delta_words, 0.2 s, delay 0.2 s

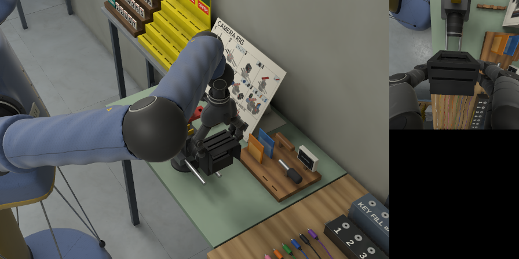R 60 1099 1057, 0 100 1, 84 -1 54, 90, tips 0 -58 176, 15 54 178, -15 54 178. Base. Camera 1342, -1 70 71, 100 1 0

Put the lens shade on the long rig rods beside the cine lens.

R right 9 down 92 near 19 tipaway 0 close 15t500533496i500475497m500475497 B500500500
